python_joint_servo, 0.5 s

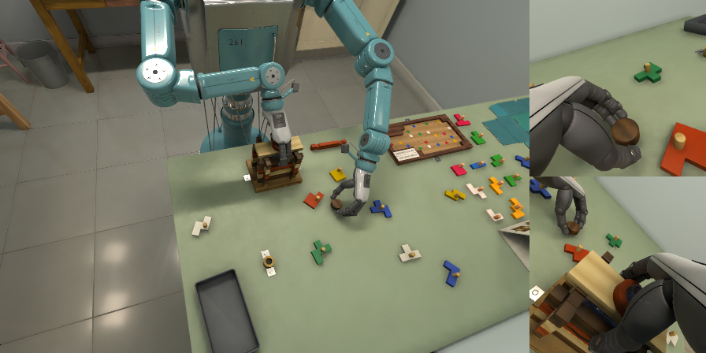R joints 82 14 -85 104 37 -92 86, 500 8 124, 0 0 -100, 100 2 0, 77, tips 15 4 124, 24 95 125, 7 95 125. L joints 76 30 -89 53 95 -25 25, 682 172 23, 0 -50 -87, -100 0 0, 38, tips 17 -19 124, 24 -72 126, 6 -72 126. Torso joints 273. Base. Camera 942 -229 761, -48 23 -85, 28 95 10
right.servo_j([1.430, 0.248, -1.492, 1.822, 0.647, -1.608, 1.495])
right.gripper.move(0.077)
right.move_thumb(0.015, 0.004, 0.124)
right.move_index(0.024, 0.095, 0.125)
right.move_middle(0.007, 0.095, 0.125)
left.servo_j([1.329, 0.522, -1.559, 0.930, 1.653, -0.429, 0.429])
left.gripper.move(0.038)
left.move_thumb(0.017, -0.019, 0.124)
left.move_index(0.024, -0.072, 0.126)
left.move_middle(0.006, -0.072, 0.126)
torso.move(0.273)
base.move(0.000, 0.000, 0.000)

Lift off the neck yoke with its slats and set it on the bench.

right.gripper.move(0.058)
right.move_thumb(0.016, 0.021, 0.124)
right.move_index(0.023, 0.084, 0.126)
right.move_middle(0.007, 0.083, 0.125)
left.servo_j([1.333, 0.525, -1.561, 0.936, 1.649, -0.430, 0.437])
left.gripper.move(0.050)
left.move_thumb(0.016, -0.014, 0.124)
left.move_index(0.024, -0.079, 0.125)
left.move_middle(0.006, -0.079, 0.125)
